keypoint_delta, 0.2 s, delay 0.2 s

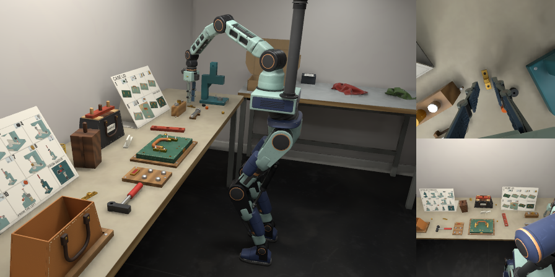R -89 581 2276, 0 100 -1, 53 1 85, 34. Base. Camera 638, 1 35 94, 100 -4 0

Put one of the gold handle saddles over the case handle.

R502529501501500500500499501 B500500500
